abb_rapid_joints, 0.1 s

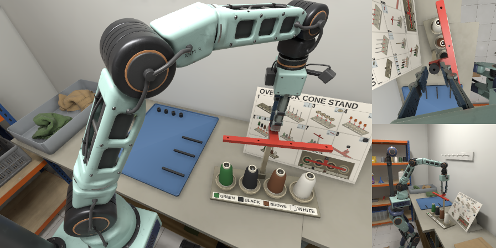R joints 54 27 10 73 -4 80 -138, 401 -400 323, 1 0 -100, -100 -6 -1, 36. Torso joints 352. Base. Camera -94 -318 757, 67 29 -68, 29 -95 -11
MoveAbsJ [53.8,27.2,9.8,73.4,-4.2,79.5,-137.6], vmax, fine, tool0;
g_MoveTo 35.9;
Set_torso [351.9];
Set_base [0.0,0.0,0.0];

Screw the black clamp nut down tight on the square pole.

MoveAbsJ [53.9,27.1,9.9,73.5,-4.3,79.5,-138.0], vmax, fine, tool0;
g_MoveTo 36.4;
Set_base [0.1,-0.1,0.0];
